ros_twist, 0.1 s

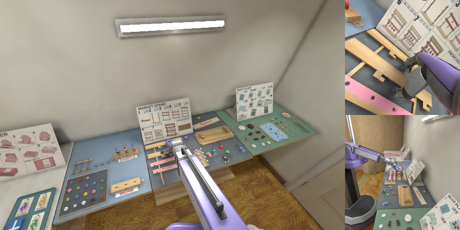R 615 212 15, 0 0 -100, 94 33 0, 56, tips 15 12 122, 24 83 123, 6 83 123, -9 31 79, -18 32 70. Base. Camera 40 174 876, 75 2 -66, 2 -100 0

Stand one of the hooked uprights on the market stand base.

twist: {linear: {x: -0.005, y: -0.001, z: -0.010}, angular: {x: 0.00, y: 0.00, z: 0.00}}
gripper: {position: 0.056}
thumb: {thumb_x: 0.000, thumb_y: 0.000, thumb_z: 0.000}
index: {index_x: 0.000, index_y: 0.000, index_z: 0.000}
middle: {middle_x: 0.000, middle_y: 0.000, middle_z: 0.000}
ring: {ring_x: 0.000, ring_y: 0.000, ring_z: 0.000}
little: {little_x: 0.000, little_y: 0.000, little_z: 0.000}
cmd_vel: {linear: {x: 0.000, y: 0.000}, angular: {z: 0.00}}
